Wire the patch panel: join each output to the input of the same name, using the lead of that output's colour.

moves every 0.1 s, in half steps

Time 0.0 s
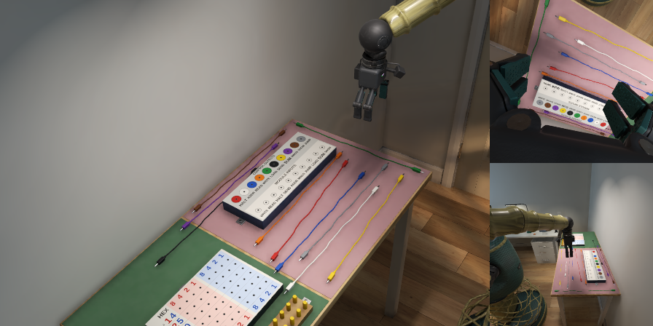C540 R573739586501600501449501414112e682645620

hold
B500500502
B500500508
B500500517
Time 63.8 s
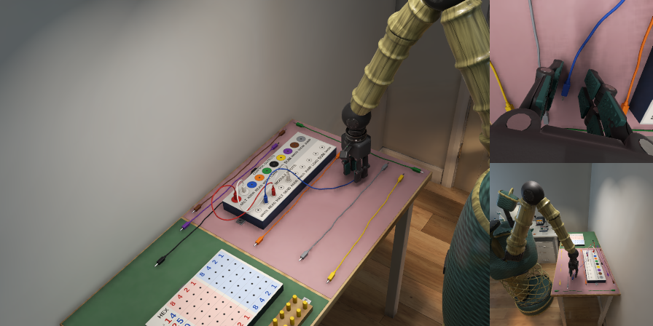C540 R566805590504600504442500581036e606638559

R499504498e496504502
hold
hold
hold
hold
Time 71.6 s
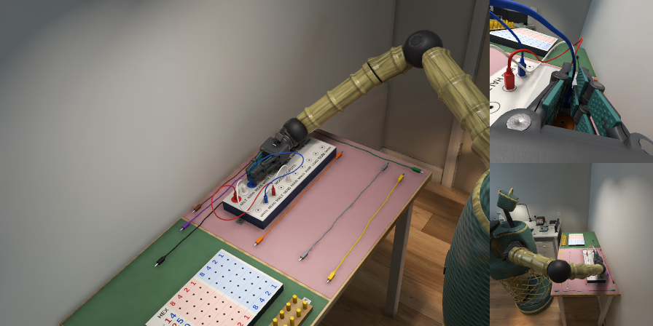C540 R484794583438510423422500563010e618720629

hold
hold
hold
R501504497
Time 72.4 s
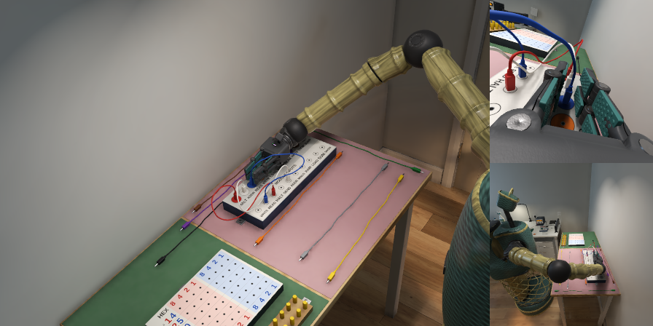C540 R484794583438510422422500562022e618720629

R500498500
R505494506
R511488513502498499500
R519472522503494496500
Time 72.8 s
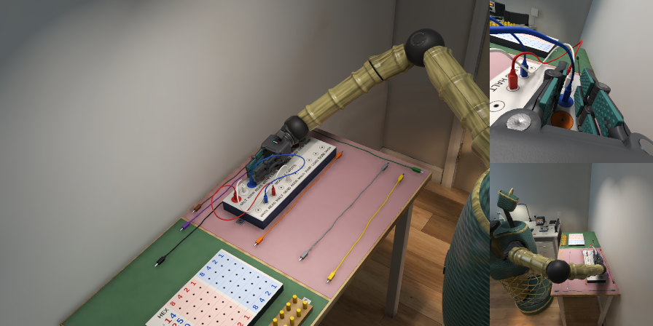C540 R485793585438510422422500562022e620719629

R523454524508488494514
R520438513515480490500
R511430495523470487500
R499430471530460483500
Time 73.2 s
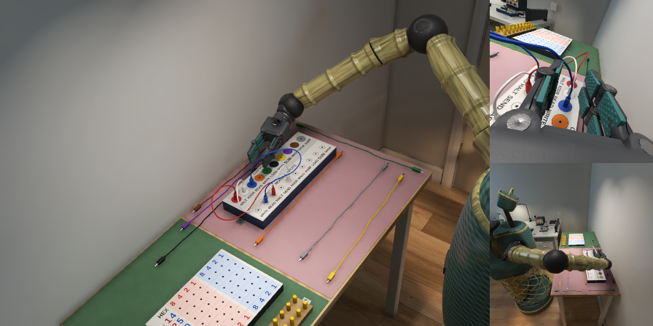C540 R489779588454525415412499547036e619705625

R493434452536454483500
R489438441541452484500
R491440435543450488500
R497444435545450492500
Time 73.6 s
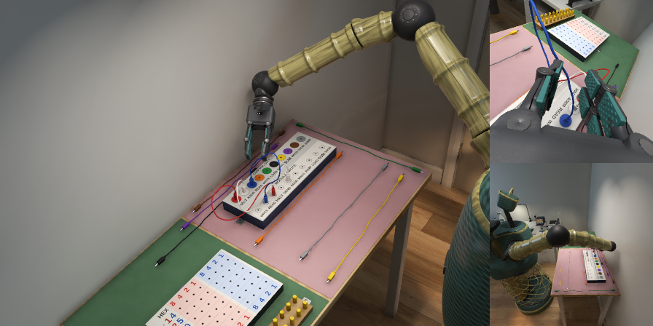C540 R488768578483550415402499519036e603684608

R499448434546448493500
R503456432547448500500
R504468427546446504500
R510486424546444509500e462434407
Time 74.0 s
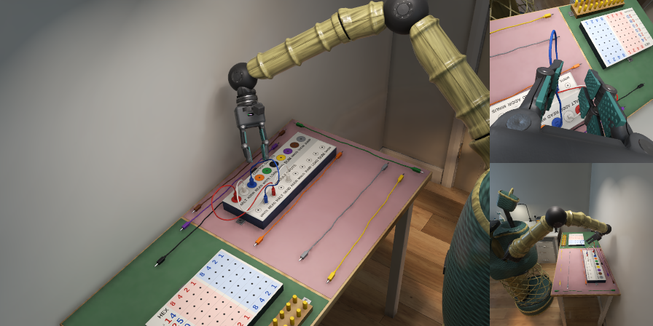C540 R489758562515578440403499476036e591667588

R512502423544442512500
R513520429536438516500
R516532437530430516500
R517540447522422518500
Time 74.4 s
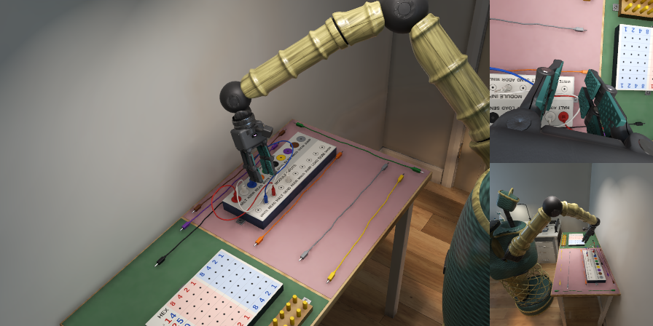C540 R492762549525591468422500438036e586657571

R517544456518418518500e486492471
R514546464514414520500e491498486
R509546469510412520500e496502495
R504544471506410522500e497506508
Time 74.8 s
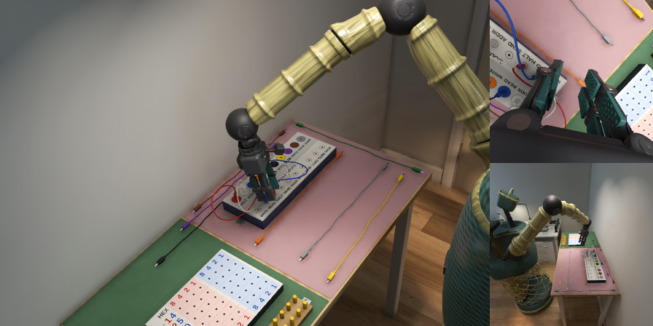C540 R495773540522598496483500401036e583656567

R497546475502410523500
R490546478498410523500
R486548480494414521500
R483550484493426517500e495542549
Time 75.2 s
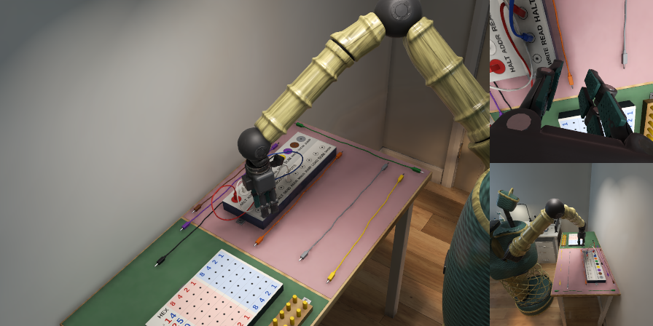C540 R493782536508600503540500408036e583660572

R484554485492442515500
R487554491494464510500
R495550494497482504500
R498538496
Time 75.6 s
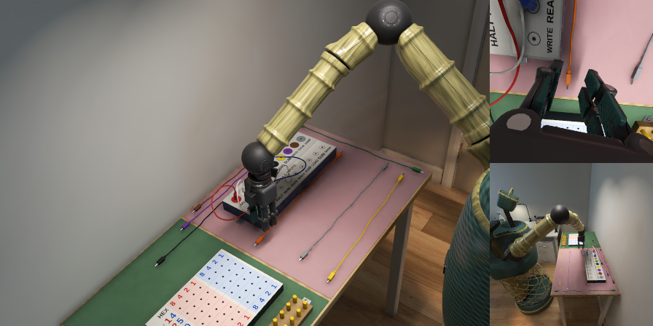C540 R490795534501600500567500425036e579668578

R500524500
R501512502
hold
hold
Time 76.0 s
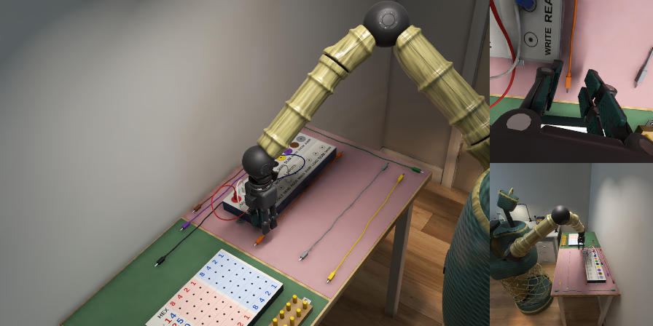C540 R490797534500600500566500425036e577670578

hold
hold
R500502500498496501481
R498506501498488501500
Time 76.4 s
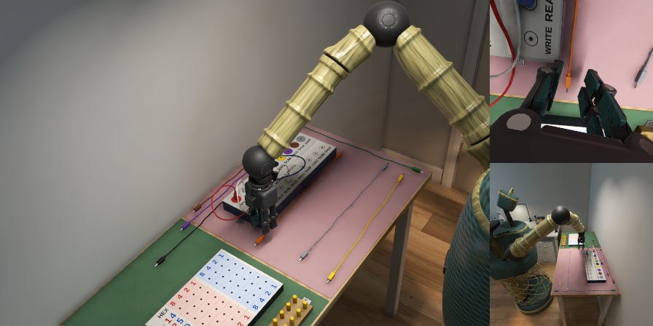C540 R490797534500600500568500427028e578670578

R499506503500488500500
hold
R499502498500498500500
R500506500e498508505
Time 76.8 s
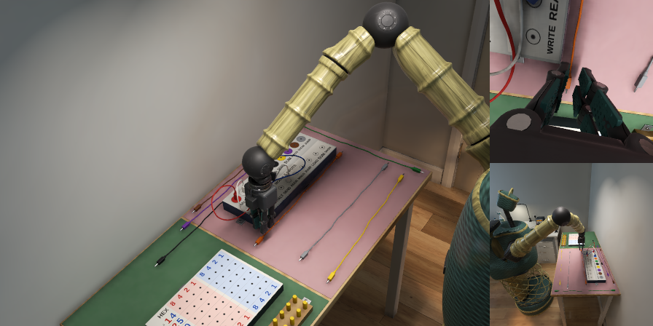C540 R490798534500600500571500430017e577671579

R500510500e497508504
R500512500e496506502
R501512497e494506501
R500512500
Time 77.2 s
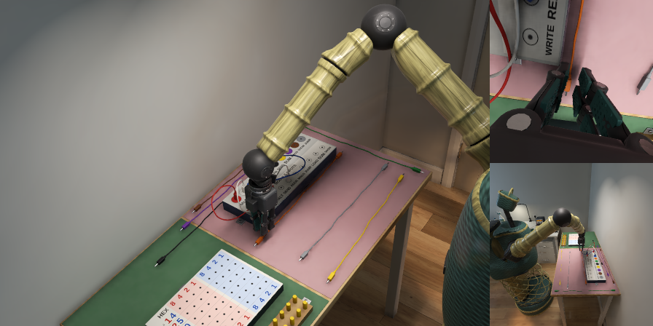C540 R490801534500600500571500430017e576673580

R500512500
R500510500
R499510498
R500510500
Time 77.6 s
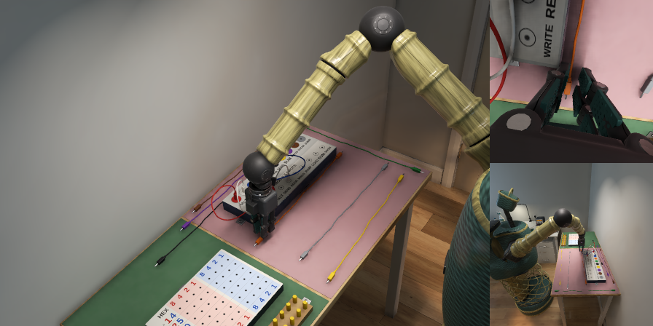C540 R490803534500600500571500430017e575674580

R500512500
R500512500
R500500500
hold
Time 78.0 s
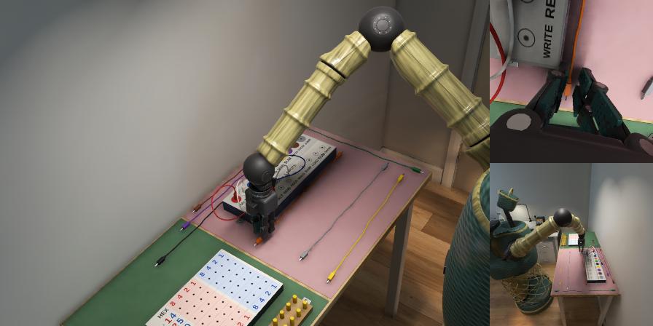C540 R490804534500600500571500430017e575674579

hold
hold
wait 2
R499500498500500500483
hold
